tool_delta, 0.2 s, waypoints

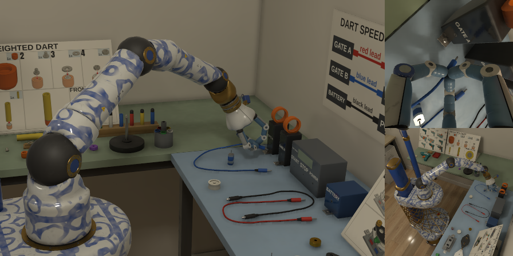R 215 681 1582, 54 84 8, 52 -27 -81, 4, tips 0 -11 132, 6 4 131, -9 6 132. Base. Camera 722, 1 37 93, 100 -3 0

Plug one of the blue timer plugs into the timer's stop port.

R501504493500500500496t500507495i495497496m507495495 B500500500
